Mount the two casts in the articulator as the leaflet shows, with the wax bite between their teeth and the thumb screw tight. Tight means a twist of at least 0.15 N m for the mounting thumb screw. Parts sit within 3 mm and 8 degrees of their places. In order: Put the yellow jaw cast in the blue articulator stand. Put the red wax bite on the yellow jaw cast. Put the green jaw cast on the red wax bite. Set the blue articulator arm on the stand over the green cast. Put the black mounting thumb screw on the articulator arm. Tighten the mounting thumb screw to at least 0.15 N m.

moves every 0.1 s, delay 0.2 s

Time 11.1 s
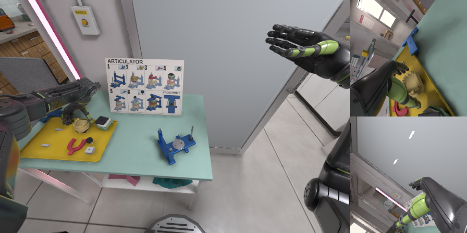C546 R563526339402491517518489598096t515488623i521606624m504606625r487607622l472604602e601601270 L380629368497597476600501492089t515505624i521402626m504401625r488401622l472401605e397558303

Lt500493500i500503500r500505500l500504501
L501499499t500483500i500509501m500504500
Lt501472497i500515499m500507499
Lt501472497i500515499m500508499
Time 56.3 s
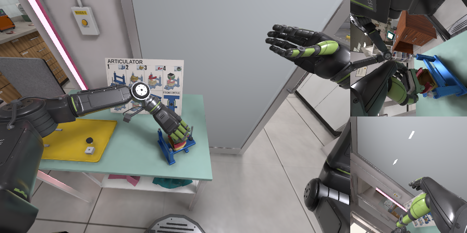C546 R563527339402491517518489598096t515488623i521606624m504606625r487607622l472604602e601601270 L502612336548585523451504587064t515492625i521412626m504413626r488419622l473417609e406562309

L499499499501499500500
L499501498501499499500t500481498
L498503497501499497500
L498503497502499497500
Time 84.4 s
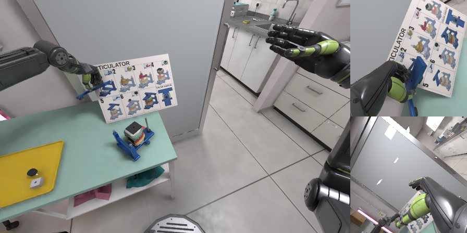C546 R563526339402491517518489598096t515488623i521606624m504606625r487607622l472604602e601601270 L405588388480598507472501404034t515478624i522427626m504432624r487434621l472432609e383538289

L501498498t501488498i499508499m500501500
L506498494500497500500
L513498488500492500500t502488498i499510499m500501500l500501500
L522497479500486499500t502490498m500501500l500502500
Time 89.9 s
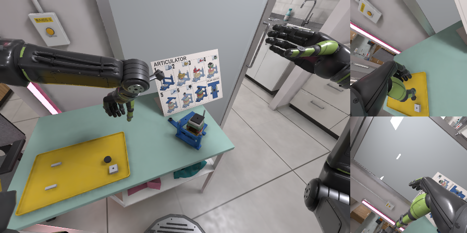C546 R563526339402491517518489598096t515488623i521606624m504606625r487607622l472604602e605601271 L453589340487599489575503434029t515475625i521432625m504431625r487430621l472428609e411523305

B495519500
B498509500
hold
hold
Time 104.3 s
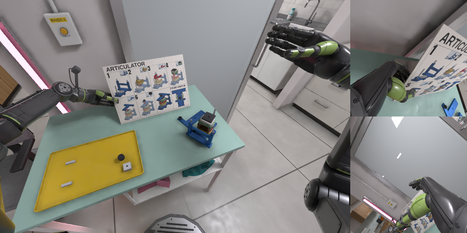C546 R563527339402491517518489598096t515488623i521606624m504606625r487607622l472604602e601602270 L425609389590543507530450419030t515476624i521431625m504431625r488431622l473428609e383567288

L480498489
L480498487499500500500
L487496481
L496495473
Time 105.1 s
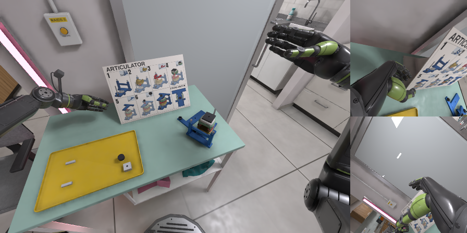C546 R563527339402491517518489598096t515488623i521606624m504606625r487607622l472604602e602602270 L416607376589544507531450419030t515476624i521431625m504431625r487430622l473428609e375564275

L534475480491498521500e501481507
L535474483490498523500e508482521
L534473485490498524500
L532475485491498524500
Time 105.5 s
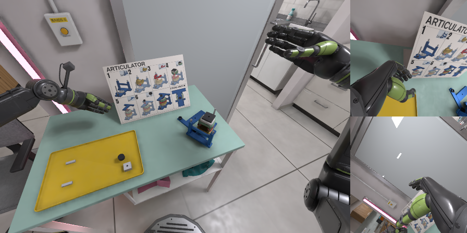C546 R563526339402491517518488598096t515488623i521606624m504606625r487607622l472604602e601602271 L427600365576565504545451425030t515476624i521431625m504431625r487430622l473428609e372556272

L527479487492498520500
L520485491494499514500
L512491494496500508500
L504496497498500503500
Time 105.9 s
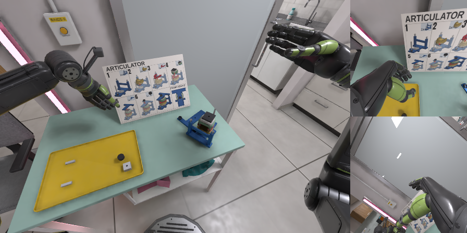C546 R563526339402491517518489598096t515488623i521606624m504606625r487607622l472604602e601601270 L438590358550586497563461433030t515476624i521431625m504431625r487430622l473428609e378549284

hold
L500499499
hold
hold
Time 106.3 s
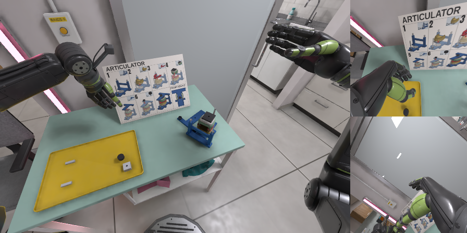C546 R563526339402491517518489598096t515488623i521606624m504606625r487607622l472604602e601601270 L441588357544590495566464434030t515476624i521431625m504431625r487430622l473428609e381547288

hold
L500500499
hold
hold
hold
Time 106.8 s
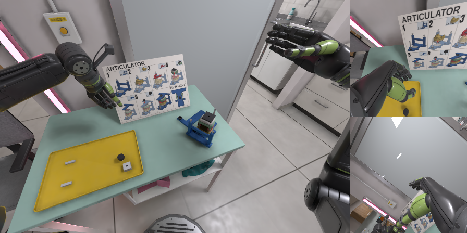C546 R563526339402491517518489598096t515488623i521606624m504606625r487607622l472604602e601601270 L441588357544590494566464434030t515476624i521431625m504431625r487430622l473428609e382547288

Lt500501501i500498501
Lt500508502i499489503m500509494r500505497l500501500
Lt500521502i497476502m501522478r501521485l503514496
Lt500528500i495473499m502522463r502527467l505527482
Lt500527497i495476496m501512462r502522454l506531460
Lm501503476r501507464l504517459
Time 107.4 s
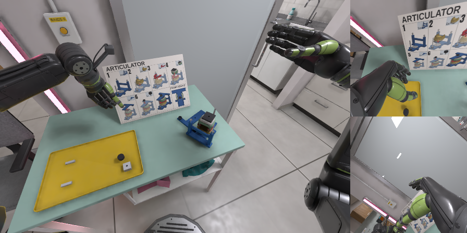C546 R563526339402491517518489598096t515488623i521606624m504606625r487607622l472604602e601601270 L441588357544590494566464434045t515490627i519412628m505448610r488446612l475438607e382547288

Lm501502490r501501480l501505475
Lm500502494
Lm500501496r500500498l500500498
Lr500500499l500500498
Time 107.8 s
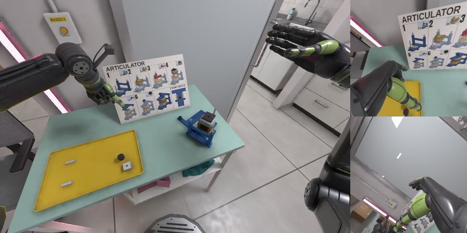C546 R563526339402491517518489598096t515488623i521606624m504606625r487607622l472604602e601601270 L441588357544590494566464434070t515511623i515397624m506456578r490460568l479462563e382547288

hold
Ll500500498
hold
Ll500499499 B501495502
B502486505
Ll500499499 B503476509
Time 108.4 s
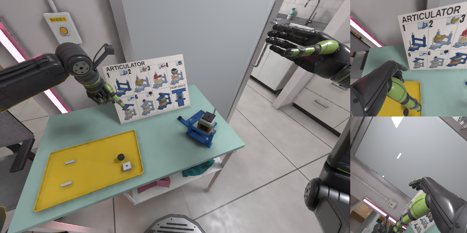C546 R563526339402491517518489598096t515488623i521606624m504606625r487607622l472604602e601601270 L441588357544590494566464434070t515512623i515396624m506456574r490460567l479462561e382547288

B505468512
B507460515
B508453517
B508447519
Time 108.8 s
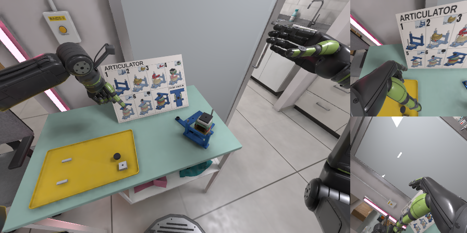C546 R564526339402491517518488598096t515488623i521606624m504606625r487607622l472604602e603601270 L442588357544590494566463434070t515512623i515396624m506456574r490460567l478461560e383547289

B509443521
B510440523
B510438523
B510438523
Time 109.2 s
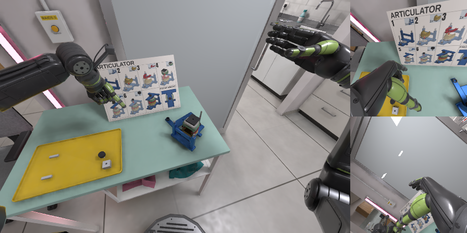C546 R563526339402491517518489598096t515488623i521606624m504606625r487607622l472604602e602601270 L441588357544590494566464434070t515512623i515396624m506456574r490460567l478461559e382547289

B510439522
B510442522
B509446520
B508450518
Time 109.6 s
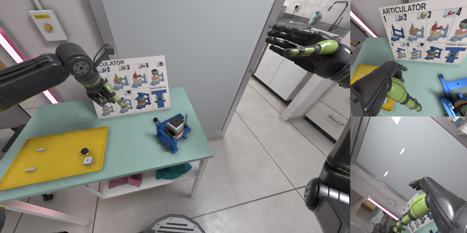C546 R563526339402491517518489598096t515488623i521606624m504606625r487607622l472604602e601601271 L441588357544590494566464434070t515512623i515396624m506456574r490460567l478461559e381547289

B507457516
B506465513
B504473510
B503482507
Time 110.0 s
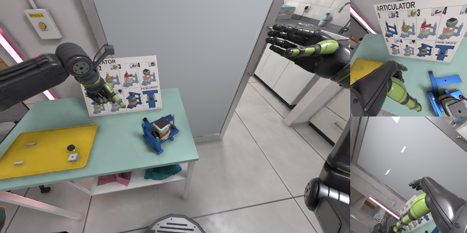C546 R563526339402490517518489598096t515488623i521606624m504606625r487607622l472604602e600601270 L441588357543590494566464434070t515512623i515396624m506456574r490460567l478461559e380547288

B501491504
hold
hold
hold
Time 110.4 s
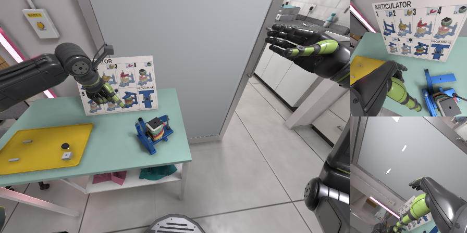C546 R562526339402490517518489598096t515488623i521606624m504606625r487607622l472604602e600601270 L440588357543590494566464434070t515512623i515396624m506456574r490460567l478461559e380547288

hold
hold
hold
hold
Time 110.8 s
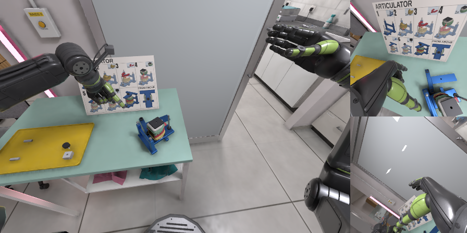C546 R563526339402491517518488598096t515488623i521606624m504606625r487607622l472604602e602601270 L441588357544590494566464434070t515512623i515396624m506456574r490460567l478461559e382547288

hold
hold
hold
hold
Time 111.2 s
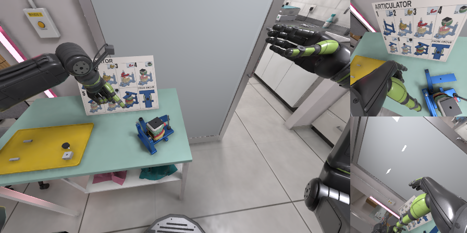C546 R563526339402491517518489598096t515488623i521606624m504606625r487607622l472604602e601601270 L441588357544590494566464434070t515512623i515396624m506456574r490460567l478461559e381547288

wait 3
L501499499t500498501i500501501
L506500502500501502500t500484501i500512501
L512500506500502504500t500487501
L523501512501504508500t501488500i500513500
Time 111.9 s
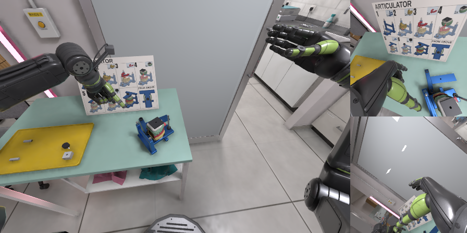C546 R563526339402491517518489598096t515488623i521606624m504606625r487607622l472604602e601601270 L441588357543590494566464434069t515511623i515398625m506456574r490460567l478461559e382547288

L533503517501506511500i500504500
L542504522501507514500t500496498i500505500
L548505525502508516500t499500500i500505500r500500499
L551505526502509517500t500495501i500510500m500500498r500500498l501500499e562492537
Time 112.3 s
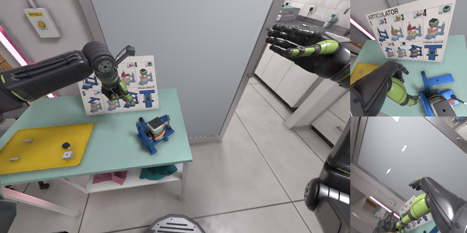C546 R563526339402491517518489598096t515488623i521606624m504606625r487607622l472604602e601601270 L452590363531595492565473429047t515496624i515412625m506456574r490460567l478461559e391546298

L550506525502509517500t500496500i500502500m500500499r500500499l501500500e566491531
L547506524502509516500t500490500i500505500m500500499r500500499l500500499
L544508523502508515500t500501500i500498500m500500501r500500501l500500501
L535513519502507512500t500501500i500497500
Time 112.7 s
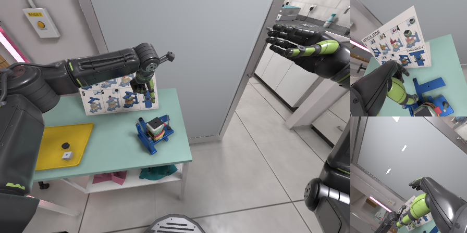C546 R563526339402491517518489598096t515488623i521606624m504606625r487607622l472604602e601601270 L473593374505600492560490421038t515491625i515418625m506456573r490460565l479461559e416543313

L526518513502505509500
L513523507501503505500
L504528503
L500531500501500500500
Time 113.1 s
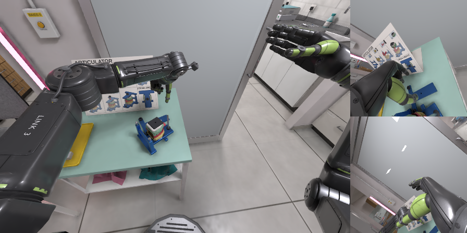C546 R563526339402490517518489598096t515488623i521606624m504606625r487607622l472604602e601601270 L487599381488599494553502415039t515491625i515416625m506456574r490460566l479461560e440545318

L499531499e506515501
L499530498e505514500
L499530498e505517500
L499527499e505516499
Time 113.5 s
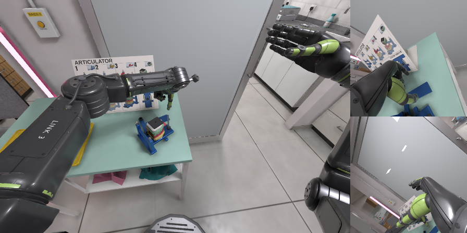C546 R563526339402491517518489598096t515488623i521606624m504606625r487607622l472604602e601601270 L487612382487599495553503415039t515490625i515416625m506456574r490460566l479461560e444552319

L498523499
L499515499
L499510498
L499504498
